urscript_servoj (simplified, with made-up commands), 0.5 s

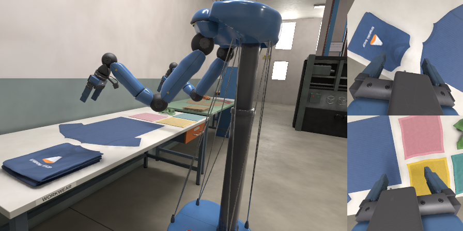R joints 13 27 109 3 -107 -11, 622 -327 1101, 47 -6 -88, -3 -100 6, 94. L joints 30 28 107 3 -106 -10, 569 490 1099, 44 19 -88, 33 -94 -4, 94. Torso joints 740. Base. Camera -322 1260 1266, 45 -87 -20, -88 -47 7
right: servoj([0.2223, 0.4688, 1.8940, 0.0466, -1.8664, -0.1850])
right: rq_move(0)
left: servoj([0.5317, 0.4826, 1.8616, 0.0557, -1.8492, -0.1769])
left: rq_move(0)
set_torso([0.740])
set_base([0.000, 0.000, 0.0000])

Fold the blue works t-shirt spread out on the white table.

right: servoj([0.2019, 0.4542, 1.8046, 0.0358, -1.8303, -0.5146])
right: rq_move(79)
left: servoj([0.4619, 0.4152, 1.8449, 0.0436, -1.8374, -0.4247])
left: rq_move(79)
set_base([0.000, 0.000, 0.0002])
